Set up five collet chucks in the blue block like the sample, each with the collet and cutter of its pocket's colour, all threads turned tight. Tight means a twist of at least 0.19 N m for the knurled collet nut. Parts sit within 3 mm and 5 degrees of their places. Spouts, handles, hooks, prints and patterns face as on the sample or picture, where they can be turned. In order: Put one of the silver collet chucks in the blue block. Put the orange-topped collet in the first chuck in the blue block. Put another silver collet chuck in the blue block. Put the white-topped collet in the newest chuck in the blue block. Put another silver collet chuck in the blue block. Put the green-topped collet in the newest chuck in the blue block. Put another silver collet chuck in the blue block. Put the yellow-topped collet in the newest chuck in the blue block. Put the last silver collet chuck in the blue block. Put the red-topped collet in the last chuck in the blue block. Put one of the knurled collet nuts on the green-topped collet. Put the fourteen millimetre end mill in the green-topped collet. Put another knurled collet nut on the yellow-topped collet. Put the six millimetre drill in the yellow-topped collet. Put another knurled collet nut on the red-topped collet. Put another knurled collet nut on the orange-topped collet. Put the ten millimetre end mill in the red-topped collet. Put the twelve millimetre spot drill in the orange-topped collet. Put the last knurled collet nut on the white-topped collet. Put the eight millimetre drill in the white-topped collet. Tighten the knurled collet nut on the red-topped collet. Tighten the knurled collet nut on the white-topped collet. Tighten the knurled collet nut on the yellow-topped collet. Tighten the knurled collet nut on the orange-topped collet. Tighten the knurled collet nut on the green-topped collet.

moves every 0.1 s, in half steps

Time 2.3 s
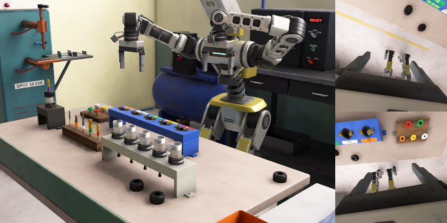C516 R459583708500600500423500564110e461538779 L549578664500600500423500564110e620534657

hold
B501500503
B504500511
B509500522
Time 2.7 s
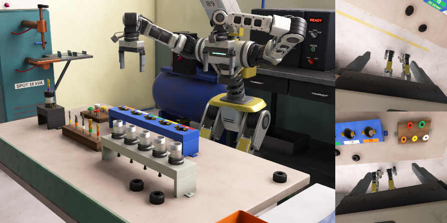C516 R459583705500600500422500562110e460538777 L551578663500600500422500562110e621534657

B514500533
B518501543
R501500498 L501500498 B521501552
B525501561
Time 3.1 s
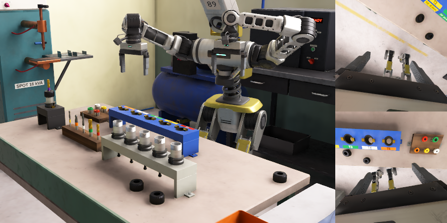C516 R464583682500600500414500551110e456538757 L561578653500600500414500551110e630534657

R501500498 L502500500 B528502568
B530502573
R501500498 B531502577
B532502579
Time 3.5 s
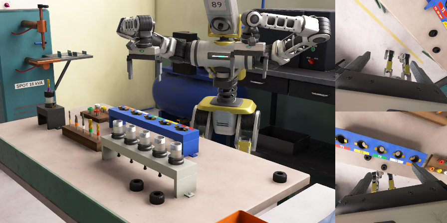C516 R479583648500600500405500531110e454538720 L579578642500600500405500531110e645535660

B532503580
B532503579
B531502577
B530502574
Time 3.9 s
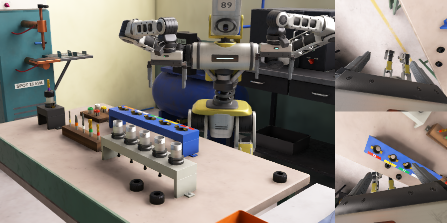C516 R502583617500600500400500508110e461538681 L601578634500600500400500508110e661535668

B528502569
B525502561
B521501553
R499500502 B518501544
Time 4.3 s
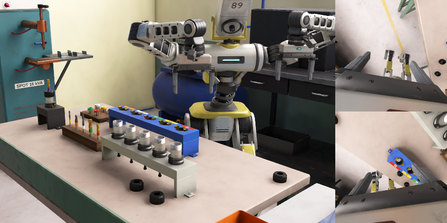C516 R524583598500600500401500490110e473538652 L618578631500600500400500490110e672535676

B514500535
R498500500 B509500524
L498500500 B505500513
R497498503 B502500501
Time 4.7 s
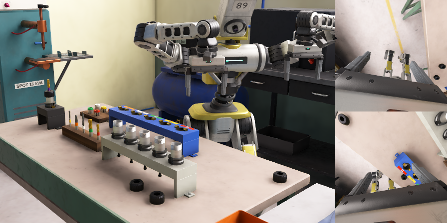C516 R532583592500600500401500484110e480538640 L624578631500600500401500484110e676534680

R498500500 L498500499 B501500491
B502500482
B504500473
R498500499 B506500464
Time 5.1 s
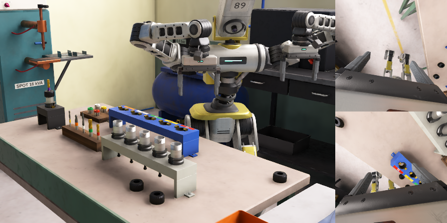C516 R524583593500600500401500490110e476538644 L619578626500600500400500490110e674534673

B507500455
R498500500 B508499447
L498500499 B508499440
R498500500 B509499434
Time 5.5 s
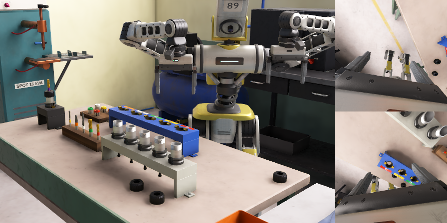C516 R504583598500600500400500506110e465538655 L602578615500600500400500507110e666534654

B510500429
B511500425
B512499421
B512499419
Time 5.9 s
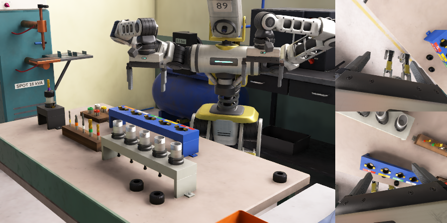C516 R478583611500600500404500529110e453538675 L578578605500600500404500529110e649534629

B512499418
R500500502 B512499417
B512499418
B511499421
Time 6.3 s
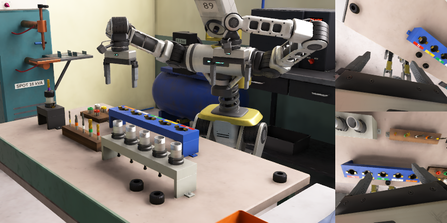C516 R453583631500600500414500551110e445538699 L549578600500600500414500551110e624534606

R500500500 B511499424
B510499428
B509500433
B509500440
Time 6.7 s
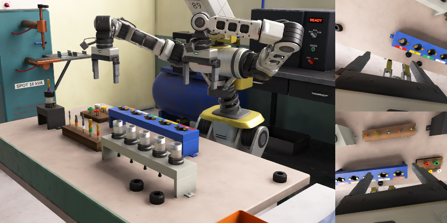C516 R437583652500600500427500568110e444538721 L525578602500600500427500568110e598534592

B508500447
B507499454
B505499462
R501500498 L502500501 B504500472
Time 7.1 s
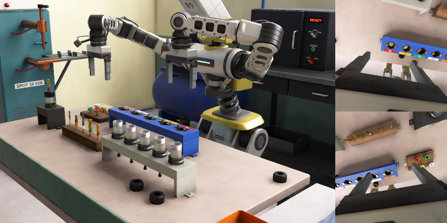C516 R430583666500600500436500577110e445538735 L510578606500600500436500577110e580534586

B503500481
L503500497 B501500490
hold
hold
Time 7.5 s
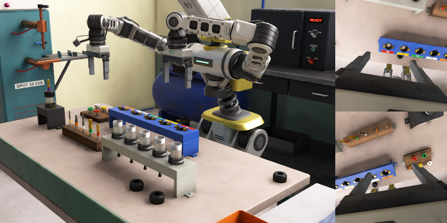C516 R429583669500600500438500579110e446538738 L508578607500600500438500579110e575534584

hold
R500500498
hold
hold
hold
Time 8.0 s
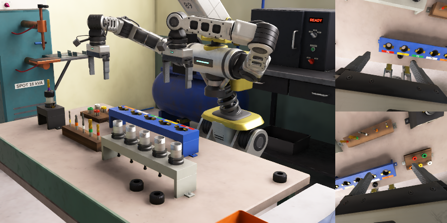C516 R429583669500600500438500579110e446538738 L508578607500600500438500579110e575534585

B505500501
B518500504
B532500507
B539500509
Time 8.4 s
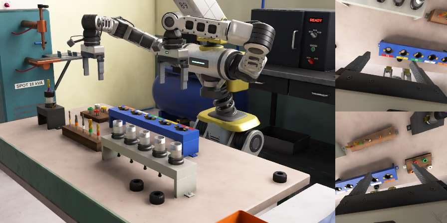C516 R422583661500600500437500578110e440538733 L502578600500600500437500578110e571534581

B534500508
B519500505
hold
hold
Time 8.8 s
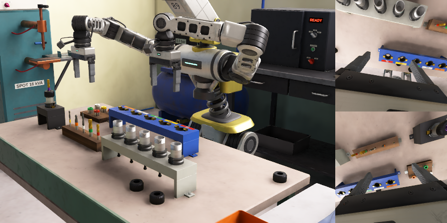C516 R417583655500600500436500577110e432538724 L498578595500600500436500577110e566535575

hold
hold
hold
hold
B501500500
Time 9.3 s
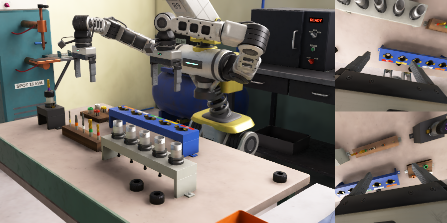C516 R417583655500600500436500577110e433538725 L498578596500600500436500577110e566534575

B507500500
B512500500
B511500500
hold
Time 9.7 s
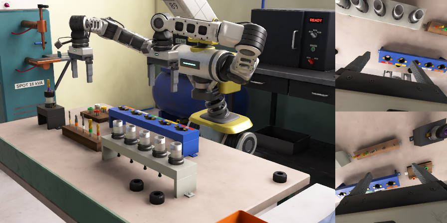C516 R414583653500600500436500577110e430538723 L495578593500600500436500577110e563534573

hold
hold
hold
hold
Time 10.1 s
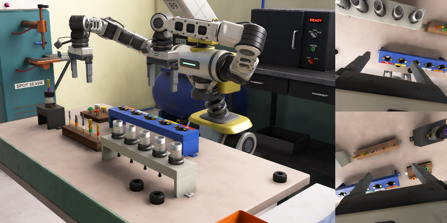C516 R414583653500600500436500577110e430538723 L495578593500600500436500577110e563534573

hold
L489506498500494500460
L476514493500488500460
L460526489500478500460
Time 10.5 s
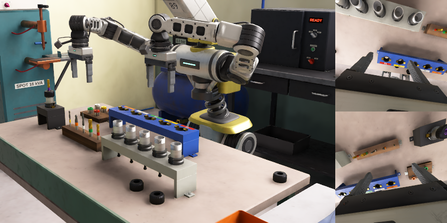C516 R414583653500600500436500577110e430538723 L493579593500600500433500574080e561535573

L447534485500470500473
L443536486500464500500
L443536486500460500500
L443536486500460500500
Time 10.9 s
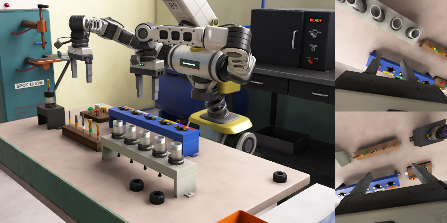C516 R414583653500600500436500577110e430538723 L481586590500600500416500555053e551536574

L443534484498462500500e452504513
L445534484498462500500e452504515
L445534486500462502500
L445532486500464502500
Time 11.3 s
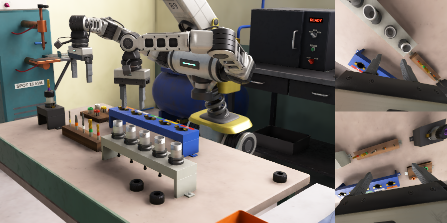C516 R414583653500600500436500577110e430538723 L469594587500600500404500529053e540538577

L450532487498466500500
L457528489498474500500
L463522492500480502500
L474514494500486502500
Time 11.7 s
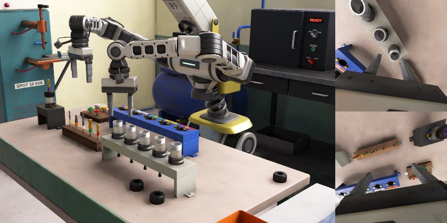C516 R414583653500600500436500577110e430538723 L460600584500600500400500509053e531542580

L485508495500492500500
L493506497
L498502499500498500500
hold
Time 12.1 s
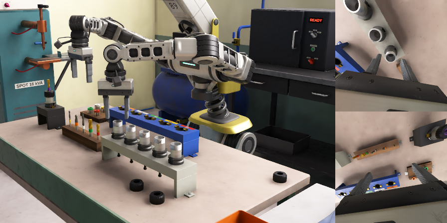C516 R414583653500600500436500577110e430538723 L457601584500600500400500504053e529543581

hold
hold
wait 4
L500512502
L502526501
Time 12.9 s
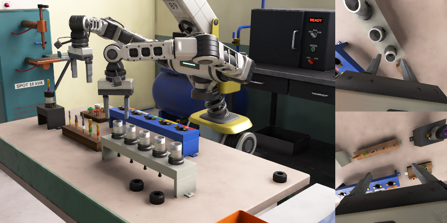C516 R414583653500600500436500577110e430538723 L457602584500600500400500504053e529543581

L502540501
L502544500
L500538500
L500524500500500500460
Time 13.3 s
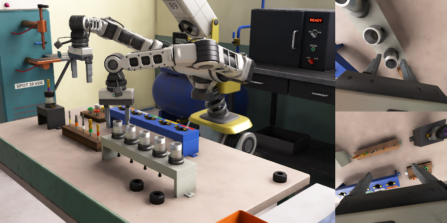C516 R414583653500600500436500577110e430538723 L458610584500600500400500504053e529547579

L500512500500500500460
L500506500500500500460
L500504500500500500490
L500504500500500500490
L500504500500500500490
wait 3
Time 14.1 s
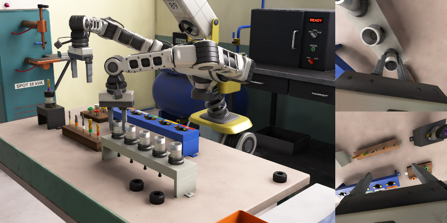C516 R414583653500600500436500577110e430538723 L458612584500600500400500505031e529547579

R494508512500500500460 L500488500
R490516527500500500460 L500470500
R482530554500498500465 L498440500e507468511
R474542574 L500418502
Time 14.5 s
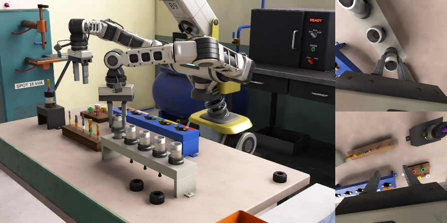C516 R412587661500600500435500576058e429541729 L458604584501600500400500504031e529544580

R469550587500498500500 L500410500
R467552590500498500500 L499418504498502500500
R468554592500496500500 L497436521499512502500
R468552592e513536575 L496454544500522502500
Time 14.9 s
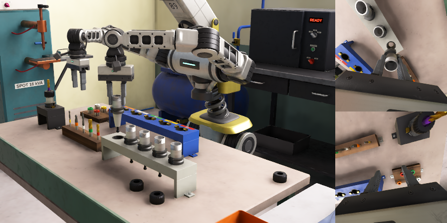C516 R405599680500600500434500575058e429549746 L457589587500600500401500510031e530538583

R470548585500498500500e517528566 L496470564500530500500
R472542574500498500500e517528556 L495480575500536500500
R477536561 L496486579500538500500
R483528549502498500500 L495490577500538500500
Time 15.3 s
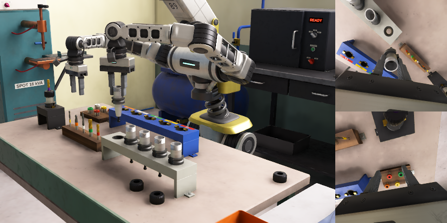C516 R399607695500600499433500574058e433556758 L457585603500600500407500536031e528535587

R489518533 L495494575500538498500
R492512520 L496496573500538500500
L496496571502538500500
L495496569500536500500e479492525
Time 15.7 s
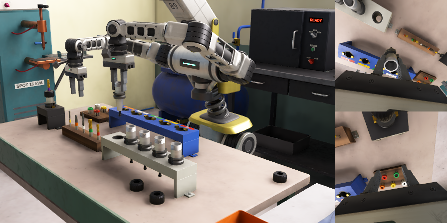C516 R398610699500600500433500574058e434558761 L456585618500600500420500560031e523534591

L495496569500536500500e478492528
L495494569500538500500e478494528
L495494567500538500500e476498528
L495496567500538500500e476500530
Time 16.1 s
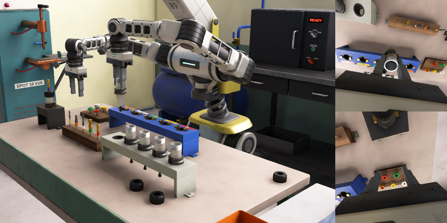C516 R398610699500600500433500574058e434558761 L455584633500600500440500580031e518533597

L495496569500538500500e475500533
L495494569500538500500e475500534
L496496571500536500500e476500536
L496498571500536500500e475502541
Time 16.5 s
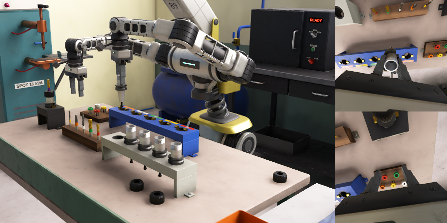C516 R398610699500600500433500574058e434558761 L454584648500600500465500593031e513533605

L496498573500538500500e473504545
L495500575500538500500e474506547
L494504573500534500500e474506549
L495508567500530500500e477508544
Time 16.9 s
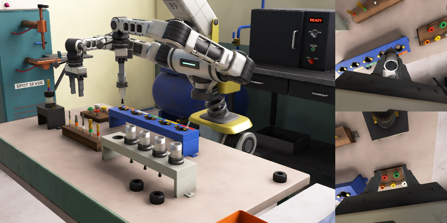C516 R398610699500600500433500574058e434558761 L453585664500600499490501600031e507534615

L498514554502526500500e481510535
L499516541502520500500
L499516523500512500500
L498510511500506500500
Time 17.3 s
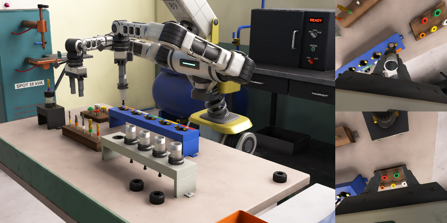C516 R398610699500600500433500574058e434558761 L453589671500600500503500600031e504537621

L499506504500504500500
hold
hold
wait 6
L502508500
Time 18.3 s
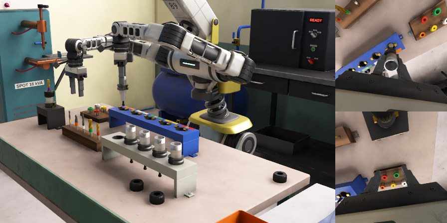C516 R398610699500600500433500574058e434558761 L452590671500600500505500600031e504537621

L502524500
L500544500
L500558500
L500562500
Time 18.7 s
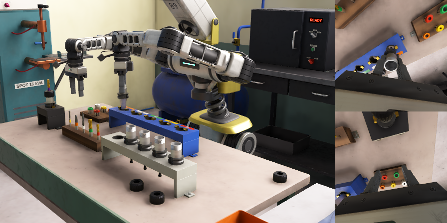C516 R398610699500600500433500574058e434558761 L452601671500600500505500600031e502541619

L502558500
L502546501
L500532502
L500520500
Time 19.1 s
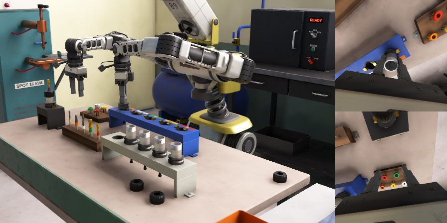C516 R398610699500600500433500574058e434558761 L452610672500600500505500600031e501546619

L500514500
L500506500
hold
hold
L500504500500500500516
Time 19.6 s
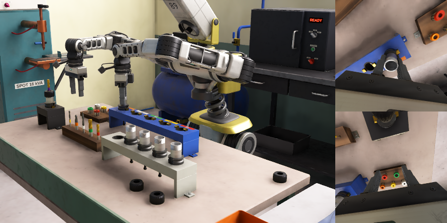C516 R398610699500600500433500574058e434558761 L453611672500600500505500600031e500547618

L500502500
hold
R502500501500500500488 L500496500
R511506504 L500494500
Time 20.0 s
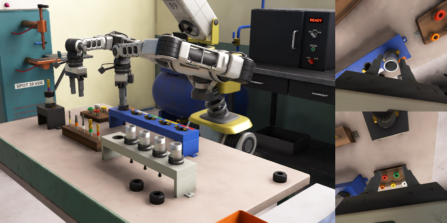C516 R398610699500600500433500574047e434558761 L453611672500600500505500600047e500547619

R526512506 L500492500
R550522511 L500480500
R570532517 L501466498500500500506
R585538520 L504456489500494500500e511472495
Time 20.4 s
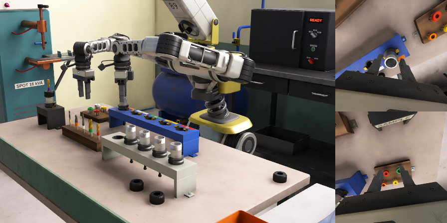C516 R408614701500600500433500574046e437561767 L453607671500600500505500600051e501545618

R589538521 L504452474500488500500
R583536520 L509462449500478500500
R573534516 L515476421500468500500
R560526511 L518490408500462500500
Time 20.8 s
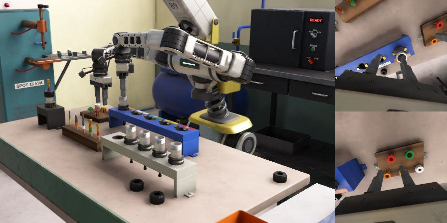C516 R426622705500600500433500574046e443567775 L454599661500600500489500599053e506540611

R545520510 L518496408500460500500
R528514508 L517500412500460500500
R517508504 L515502414500462500500
R509504502 L514502417500462500500e539492456
